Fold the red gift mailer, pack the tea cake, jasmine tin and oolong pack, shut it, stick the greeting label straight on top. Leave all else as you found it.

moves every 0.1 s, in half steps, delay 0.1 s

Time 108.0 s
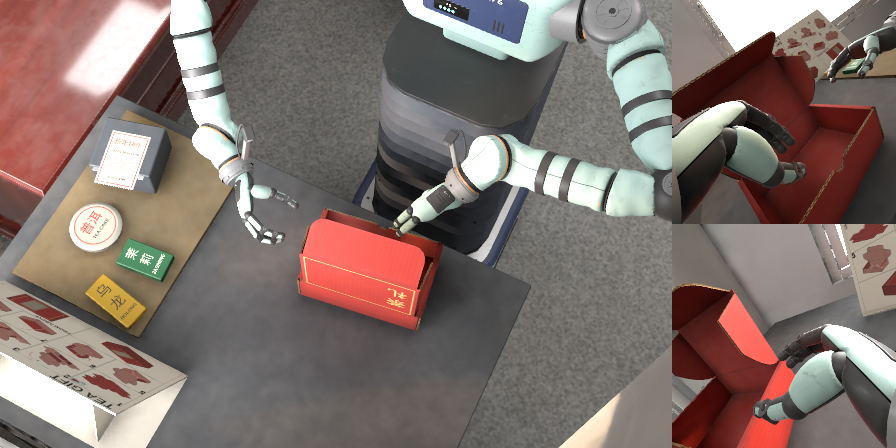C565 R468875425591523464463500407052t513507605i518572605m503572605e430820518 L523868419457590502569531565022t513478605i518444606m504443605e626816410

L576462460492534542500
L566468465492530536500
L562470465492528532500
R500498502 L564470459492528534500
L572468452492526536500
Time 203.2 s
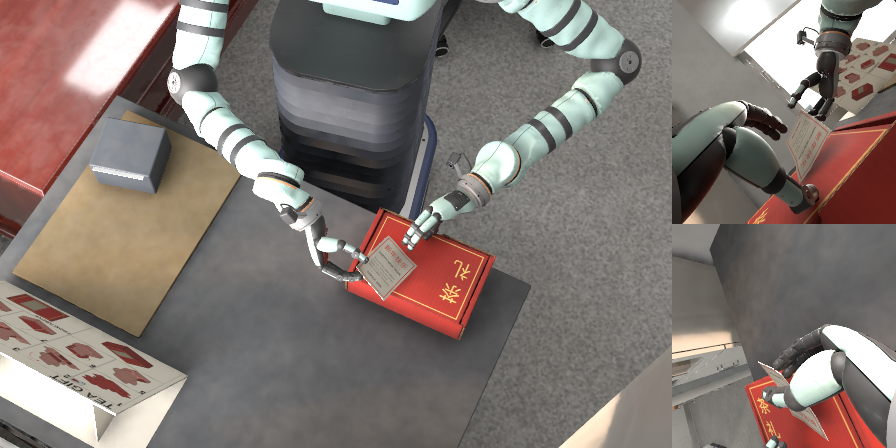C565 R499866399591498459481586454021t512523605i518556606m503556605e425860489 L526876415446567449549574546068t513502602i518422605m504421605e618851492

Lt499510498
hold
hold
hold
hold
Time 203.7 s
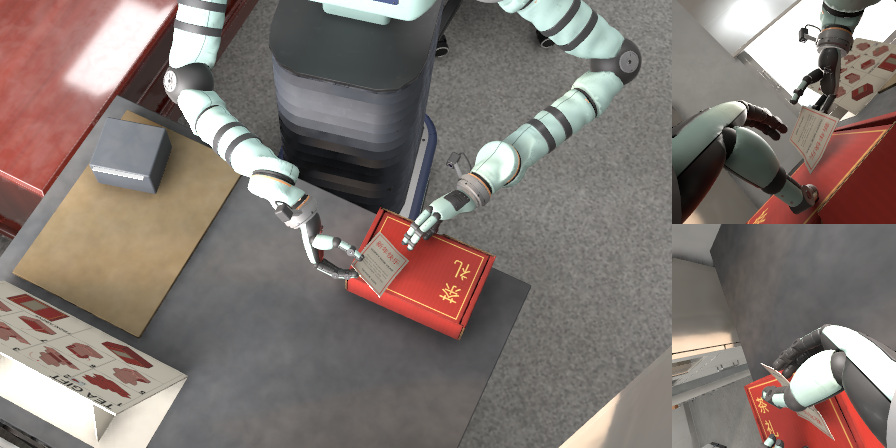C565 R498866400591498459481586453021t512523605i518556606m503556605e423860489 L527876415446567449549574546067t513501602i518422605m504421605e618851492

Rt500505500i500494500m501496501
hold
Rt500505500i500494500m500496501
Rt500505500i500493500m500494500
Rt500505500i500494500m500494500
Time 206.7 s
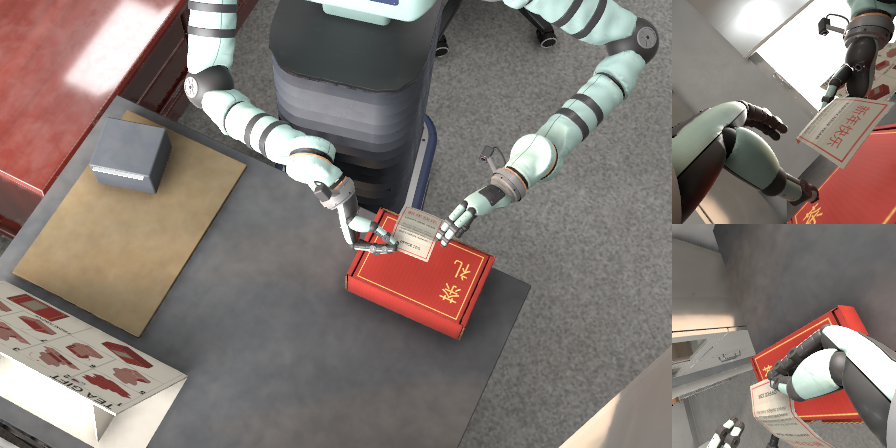C565 R514863407591498459481586453000t511537603i518541605m504544605e432863490 L540864412445567449549575546066t512500605i518422605m504421605e624843497

R513534511496506494500t502506498m500498499
R504526502498504496500
R494518494t503506498i499495498
R492512494e494494494
R494506496t503507498i499494498
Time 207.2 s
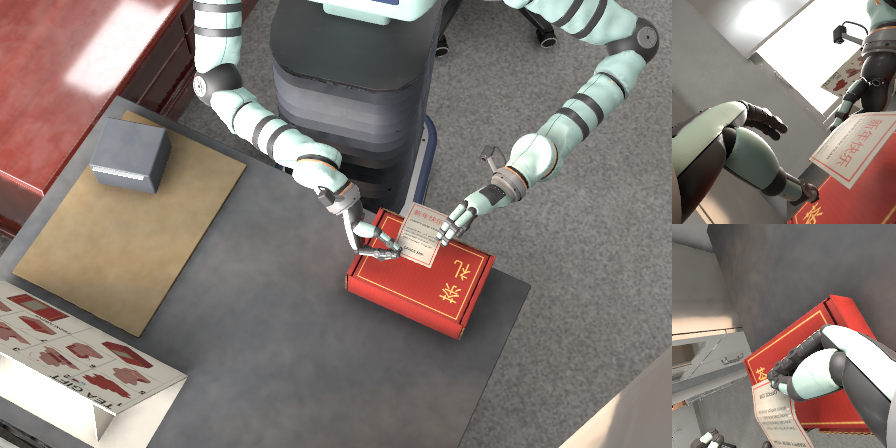C565 R516871407590494456483586453000t511537603i518540605m504544605e435868494 L540864412445567449549575546066t512500605i518422605m504421605e624843497

Rm500497499 L500496502
hold
Rt503508497i499494497
Rm500496498
Rt504509497
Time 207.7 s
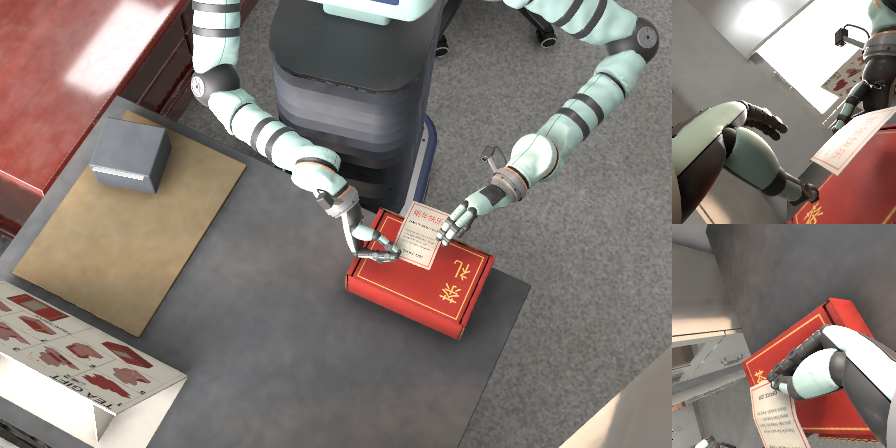C565 R516871407590494456483586453000t510537603i517539604m503544605e434867493 L540864412445567449549575546066t512500605i518422605m504421605e624843497

R498498502498500502500i499494497
R496496500488500505500t504509497i499493497
R496496498477500511500
R494496496473502515500
R494496496471502515500
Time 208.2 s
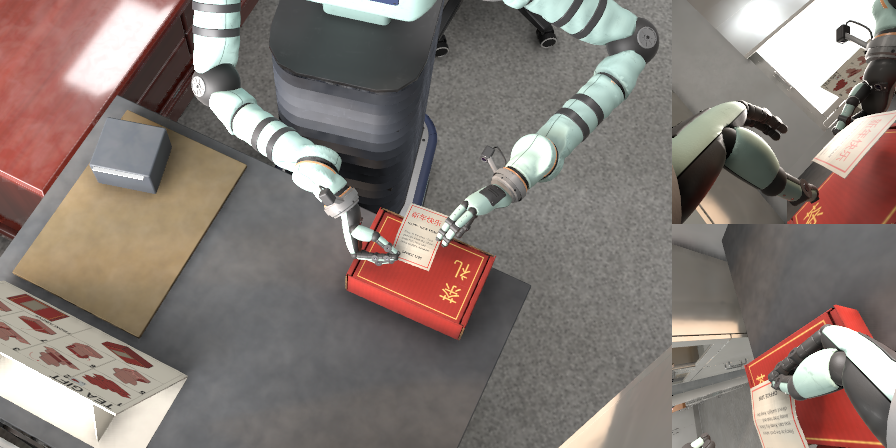C565 R515872406590494456477579443000t509538603i516540604m503543605e434868494 L540864412445567449549575546066t512500605i518422605m504421605e624843497

R494496496471502515500
R492496494471502515500
R492496494471502515500
R494496496473502513500
R496498500484502507500
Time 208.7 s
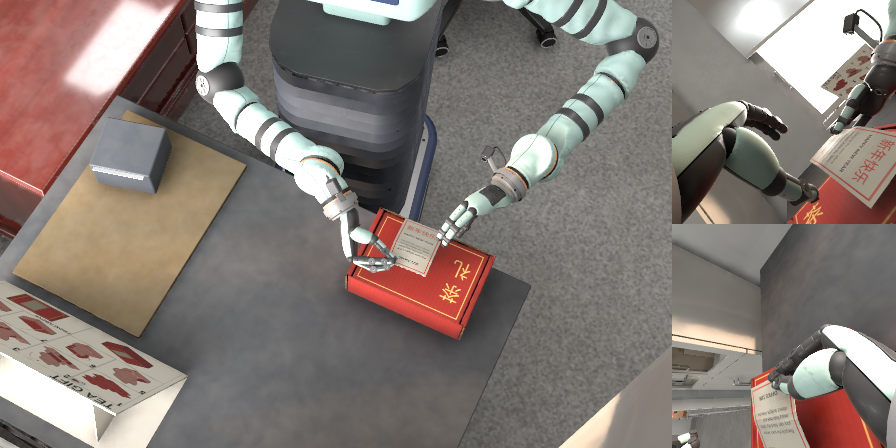C565 R514871404590496456467557425000t509538603i516539604m503543605e436870496 L540864412445567449549575546066t512500605i518422605m504421605e624843497

hold
R500496502498500500500
hold
hold
R496500500500504500500 L486500509496490502500
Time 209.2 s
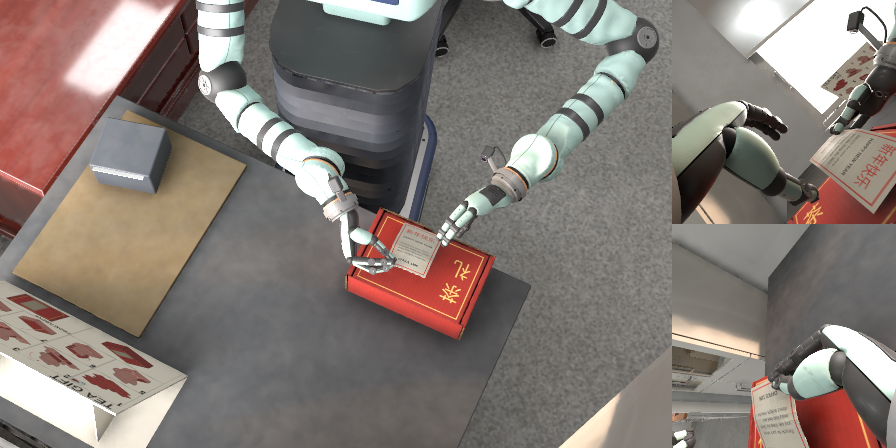C565 R514871403590495456465552422000t509538603i516539604m503543605e437871498 L540864412445567449549575546066t512500605i518422605m504421605e624843497

R496502496500506500500 L473502519490480505500
R496506498 L469504520488478509500
R496508500 L469508518490478509500
R498504502e498498498 L469510516490476507500
Re498498496 L469512514488476507500
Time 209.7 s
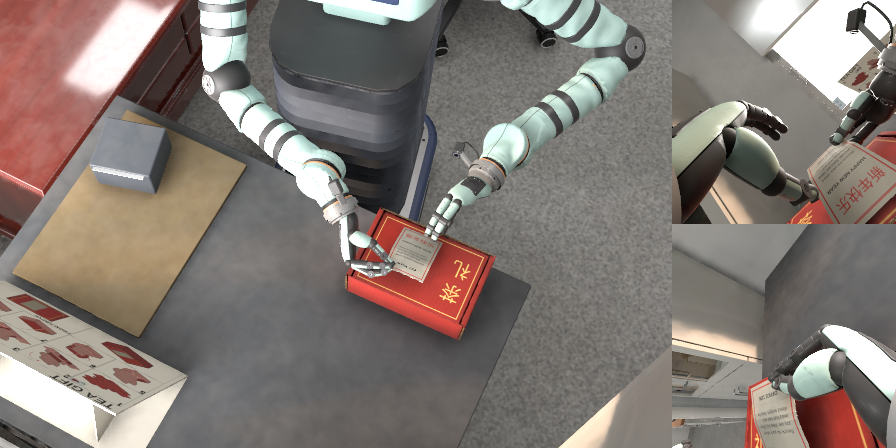C565 R513873402589495454463553423000t509538603i516539604m503543605e438872498 L534866415452558435535581547066t512500605i518422605m504421605e621851499

L469514513488478507500
L471514511490480507500
L480516503494488506500
L490520498498496502500
L496524498
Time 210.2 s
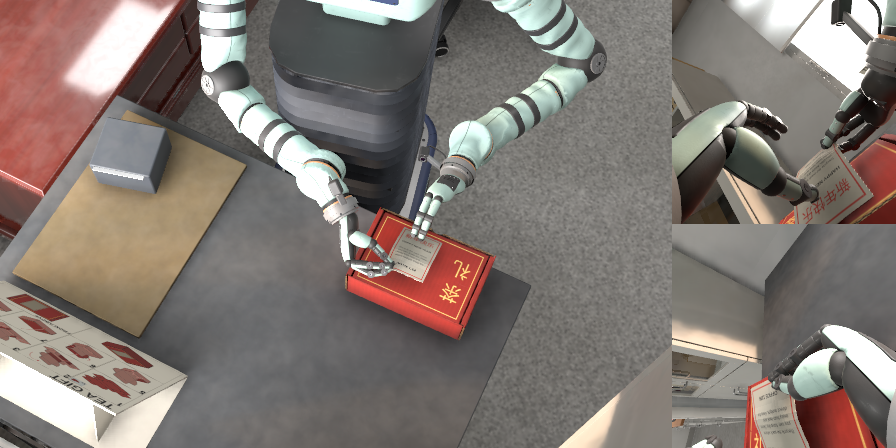C565 R513873402589495454463553423000t509538603i516539604m503543605e438872498 L527870416461550423523587544066t512500605i518422605m504421605e609868505

R500498502 L498526500
L500516502
L500508502
hold
Rt504507498i501495498 L498498500t500504499
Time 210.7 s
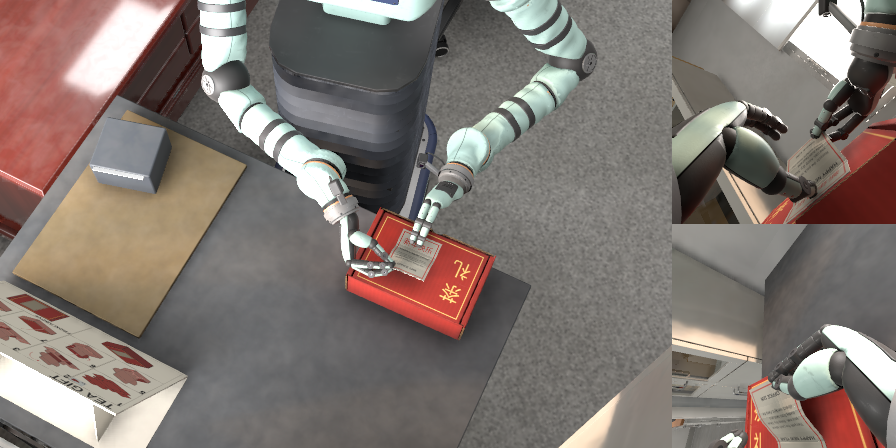C565 R513874402589495454463553423000t509538603i516539604m503544605e438872498 L527875416461550423523587544062t513496605i518422605m504421605e605871508

Rt504505498i501496498m501496498 L498488498t500505499
L498478494t500506499
R500496506t504502499i499498499m501498499 L503474480
R502496510 L506478468t500501500
R504496510 L505500476t500499500e497498480
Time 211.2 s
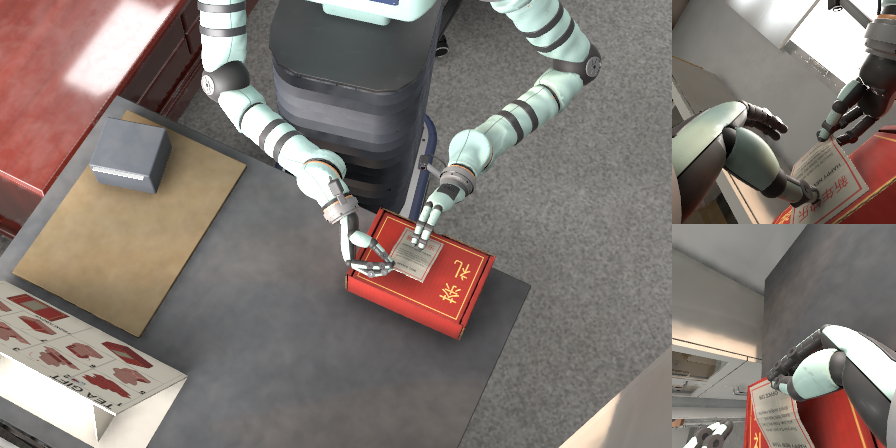C565 R513874403589495454463553424000t510537603i518540604m503544605e438872498 L528872412461550423523587545068t513502604i518422605m504421605e606870505

R504496510i500497499 L503520488
L500520496t500498500
L498508502
L498504502
L498500500t500503500
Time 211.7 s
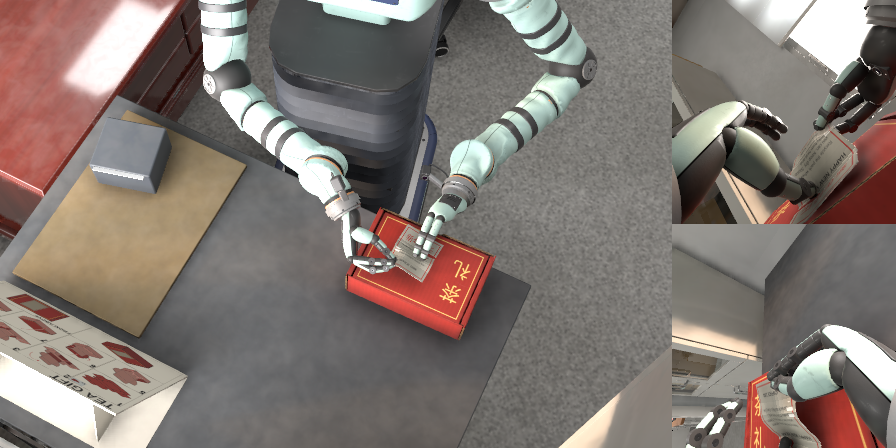C565 R514873404589495454463553423000t510537603i518540605m504544605e439873500 L528875409461550423523587544063t512497604i518422605m504421605e605871503

L496488502t500504500
L490480505t500505500
L475482513
L463488522t500501500
L469500518t500499500
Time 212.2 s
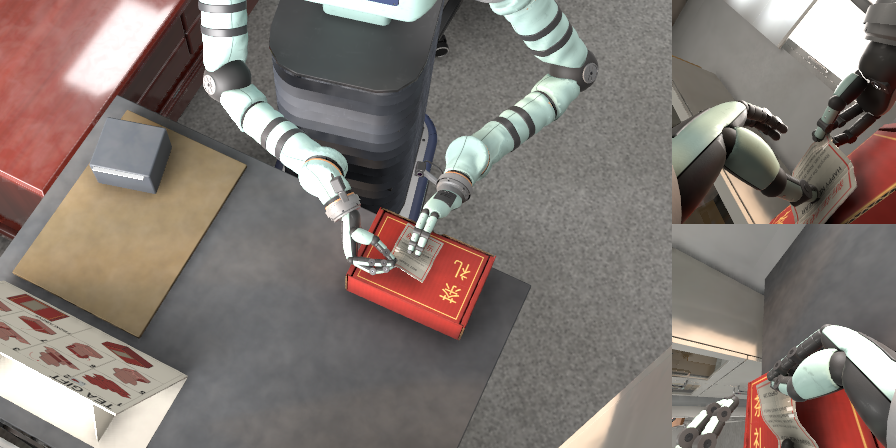C565 R514874404589495454463553423000t510537603i518540605m504544605e439873499 L525873410461550423523587545067t512501604i518422605m504421605e605871502

L483512511
L494512506
L498506502
hold
L498502500t500503500
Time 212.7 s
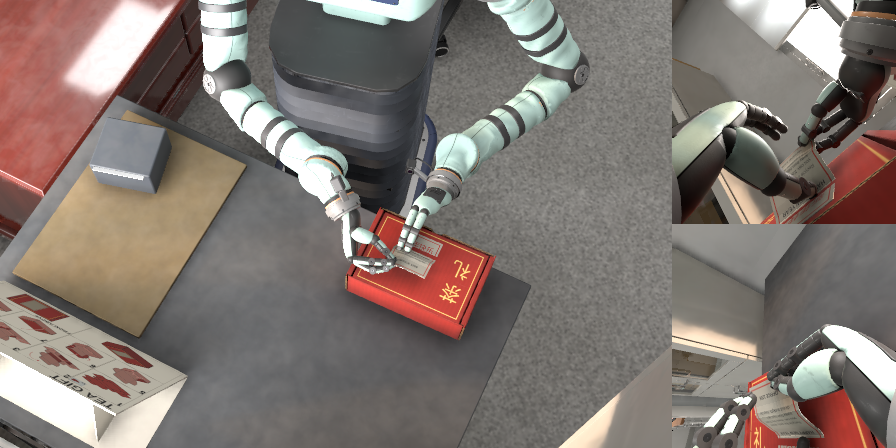C565 R514873404589495454463553423000t510537603i518540605m504544605e439873499 L522875413461550423523587545063t512497605i518422605m504421605e602873503

Lt500504500
Lt501505499
Lt501507499
Lt501508499
L498496500
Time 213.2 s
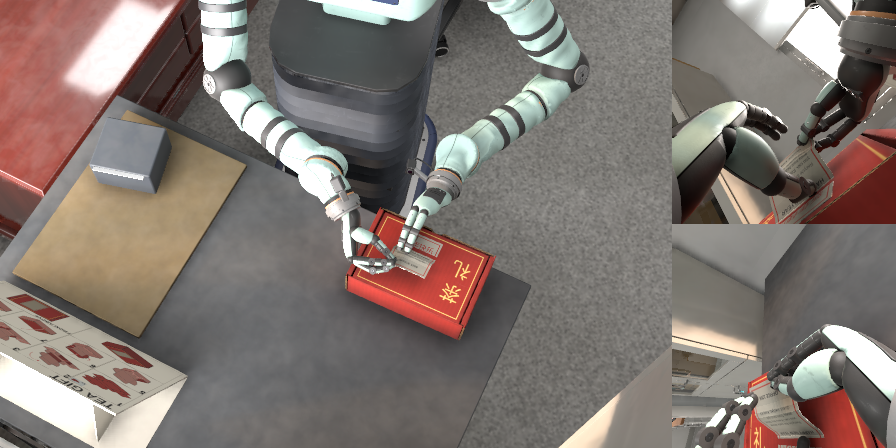C565 R514874404589495454463553423000t510537603i518540605m504544605e439873499 L522875412461550423523587545062t513496605i518422605m504421605e602874503

L500488500t500509499e506492490
L504480496t500509499
R500496504 L513476483t500507499
R502496508 L517478471t500499500
R502498508 L513498477t500496500
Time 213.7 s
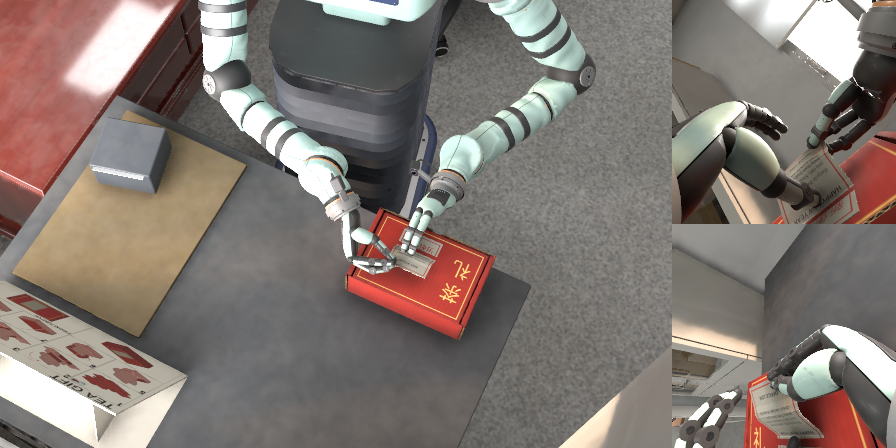C565 R514874404589495454463553423000t510537603i518540605m504544605e439873500 L524872409461550423523587545071t513505604i518422605m504421605e604871500

R502498506 L505520488t500495501
R500498506 L498522496
L498516500t500498501
L498510502
L498506500
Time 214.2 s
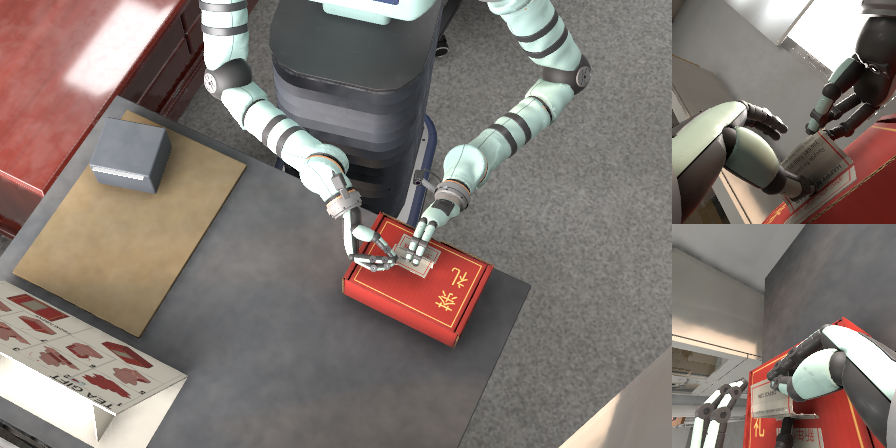C565 R514874405589495454463552423000t510537603i518540605m504544605e439873500 L525876407461550423523587545060t513494605i518422605m504421605e602873501

Lt499507499
Lt499509499
Lt499511498
Lt499513498
Rt502502499i499498499 Lt499514498
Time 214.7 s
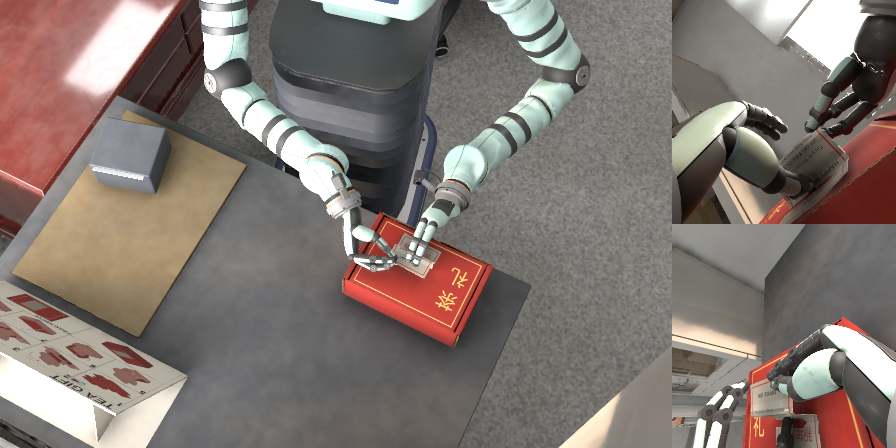C565 R514874405589495454463553423000t510537603i518540605m504544605e439873500 L525876407461550423523586545059t513493605i518422605m504421605e602873501

Rt501501500i500499500m500499500 Lt499515498
Rt500499500i500501500m500501500 Lt499516498
Rt500499500i500501500m500502500 Lt499517498
Rt500498500i500502500m500503500 Lt499517498
Rt501497500i500503500m500503500 Lt499518497
